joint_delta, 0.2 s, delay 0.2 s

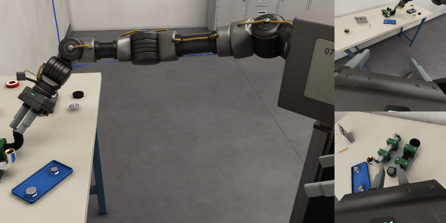R joints 61 63 -32 31 -54 2 -137, 628 -773 106, 78 -4 -62, -5 -100 0, 31. L joints 90 42 -68 117 -51 9 -96, 511 55 298, 18 -82 -54, -98 -10 -18, 110. Torso joints 731. Camera 1054 146 717, -67 -53 -52, -63 78 1

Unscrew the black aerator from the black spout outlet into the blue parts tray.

R434510550584530451566503 L500499500500500500500500
